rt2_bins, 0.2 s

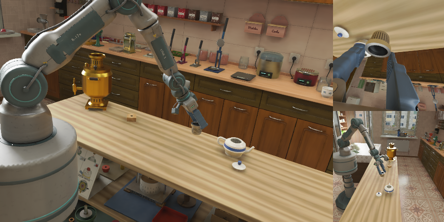R 596 -404 143, 47 -35 -81, 64 76 5, 56. Base. Camera -547 -708 660, 86 34 -39, 40 -91 9

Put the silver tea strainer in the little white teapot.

0 142 93 129 129 127 125 123 128 128 128
